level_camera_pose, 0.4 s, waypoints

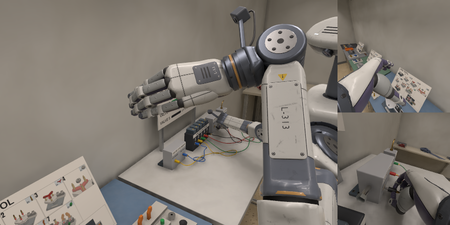R 333 738 1528, -20 88 43, 60 -23 76, 2, tips 17 35 106, 19 57 108, 7 45 63, -11 43 56, -22 42 51. L -16 157 457, -52 67 54, 83 24 50, 96, tips 15 12 123, 21 -106 124, 4 -106 125, -13 -107 122, -28 -104 102. Base. Camera 773, 0 37 93, 100 1 0
R583684632480588543560477576002t500500500i500500500m500500500r500500500l500500500 L496539364448567554583524550096t500500500i500500500m500500500r500500500l500500500 B500500500

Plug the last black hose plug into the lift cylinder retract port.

R578685634480588543560477576000t504522487i505479485m500499500l501499500 L496539365449567554583524550096
